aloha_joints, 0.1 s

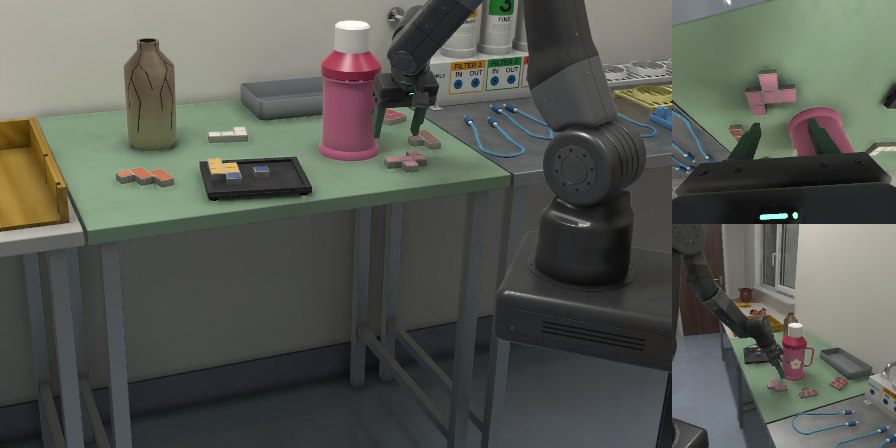R joints 23 29 109 -29 24 56, 453 -277 68, 24 -32 -92, 81 59 1, 66. Torso joints 375. Base. Camera -55 1511 680, 30 -87 -40, -94 -34 2
[0.402, 0.513, 1.904, -0.515, 0.416, 0.980, 0.60, 0.375, 0.000, 0.000, 0.000]

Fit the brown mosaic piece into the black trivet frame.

[0.517, 0.543, 1.845, -0.433, 0.402, 0.781, 0.60, 0.375, 0.000, 0.000, 0.000]
